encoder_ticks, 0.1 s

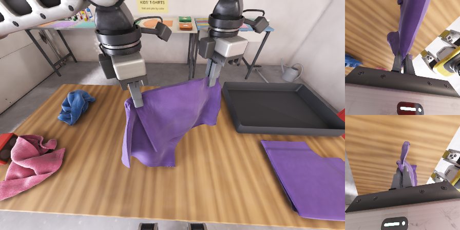R joints 118 30 -104 96 113 -88 -51, 439 -109 310, 0 0 -100, -92 -39 0, 4. L joints 102 32 -80 113 106 -101 16, 357 86 309, 0 0 -100, -92 -39 0, 7. Torso joints 449. Base. Head 0 48. Camera 119 0 520, 67 0 -74, 0 -100 0
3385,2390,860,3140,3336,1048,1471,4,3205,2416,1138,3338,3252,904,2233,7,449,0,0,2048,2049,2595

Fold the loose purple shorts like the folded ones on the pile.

3402,2410,853,3172,3349,1050,1557,0,3199,2415,1145,3313,3244,891,2135,4,450,0,0,2048,2049,2595
